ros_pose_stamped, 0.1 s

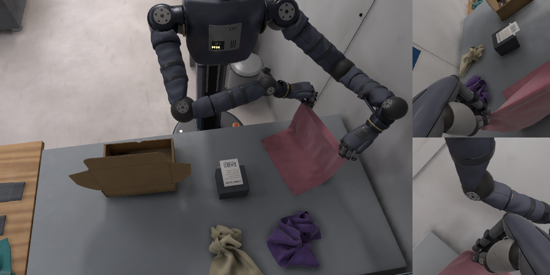R 338 309 244, 13 50 -85, -10 87 49, 0, tips 15 39 125, 21 52 126, 3 52 125, -13 47 122, -28 49 110. L 574 375 246, 9 5 -99, -35 94 2, 0, tips 14 -39 125, 21 -51 126, 3 -52 126, -13 -47 121, -28 -49 109. Base. Camera 987 -211 1196, -49 9 -87, 14 99 3
right_pose: {position: {x: 0.3379, y: 0.3089, z: 0.2444}, orientation: {x: -0.031, y: 0.963, z: 0.258, w: 0.078}}
right_gripper: {position: 0.0000}
right_thumb: {thumb_x: 0.0146, thumb_y: 0.0394, thumb_z: 0.1253}
right_index: {index_x: 0.0209, index_y: 0.0521, index_z: 0.1262}
right_middle: {middle_x: 0.0034, middle_y: 0.0521, middle_z: 0.1254}
right_ring: {ring_x: -0.0126, ring_y: 0.0471, ring_z: 0.1219}
right_little: {little_x: -0.0278, little_y: 0.0488, little_z: 0.1095}
left_pose: {position: {x: 0.5743, y: 0.3746, z: 0.2465}, orientation: {x: -0.176, y: 0.983, z: 0.017, w: 0.049}}
left_gripper: {position: 0.0000}
left_thumb: {thumb_x: 0.0140, thumb_y: -0.0390, thumb_z: 0.1251}
left_index: {index_x: 0.0214, index_y: -0.0505, index_z: 0.1257}
left_middle: {middle_x: 0.0034, middle_y: -0.0519, middle_z: 0.1261}
left_ring: {ring_x: -0.0127, ring_y: -0.0467, ring_z: 0.1214}
left_little: {little_x: -0.0279, little_y: -0.0488, little_z: 0.1090}
base: {forward: 0.0000, left: 0.0000, turn_left: 0.000}

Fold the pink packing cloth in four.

right_pose: {position: {x: 0.3320, y: 0.3291, z: 0.2223}, orientation: {x: -0.027, y: 0.962, z: 0.265, w: 0.060}}
right_thumb: {thumb_x: 0.0198, thumb_y: 0.0767, thumb_z: 0.1059}
right_index: {index_x: 0.0186, index_y: 0.0298, index_z: 0.1154}
right_middle: {middle_x: 0.0047, middle_y: 0.0420, middle_z: 0.1199}
left_pose: {position: {x: 0.5691, y: 0.3944, z: 0.2242}, orientation: {x: -0.175, y: 0.984, z: 0.028, w: 0.031}}
left_thumb: {thumb_x: 0.0199, thumb_y: -0.0749, thumb_z: 0.1065}
left_index: {index_x: 0.0189, index_y: -0.0300, index_z: 0.1159}
left_middle: {middle_x: 0.0047, middle_y: -0.0410, middle_z: 0.1201}
left_little: {little_x: -0.0278, little_y: -0.0488, little_z: 0.1090}
